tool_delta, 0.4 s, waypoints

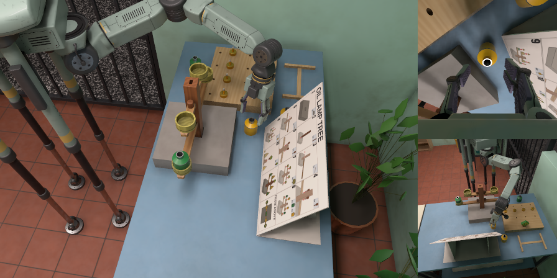R 122 932 766, -13 98 -16, 78 0 -63, 68. Base. Camera 1033, -3 82 58, 100 4 0

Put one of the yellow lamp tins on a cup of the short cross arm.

R511499552500500500500 B500500500
